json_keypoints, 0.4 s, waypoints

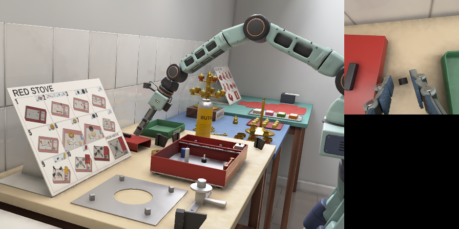R 789 -1 868, 47 12 -88, 23 -97 -1, 34. Base. Camera 110 1331 1236, 37 -91 -19, -92 -39 8
{"arm": {"points": [732.6, -15.1, 973.0, 782.6, 25.3, 868.1, 795.1, -27.4, 867.8]}, "base": [0.0, 0.0, 0.000]}

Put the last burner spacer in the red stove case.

{"arm": {"points": [731.8, -15.4, 950.3, 782.1, 25.1, 845.5, 794.6, -27.6, 845.2]}, "base": [0.0, 0.1, 0.000]}
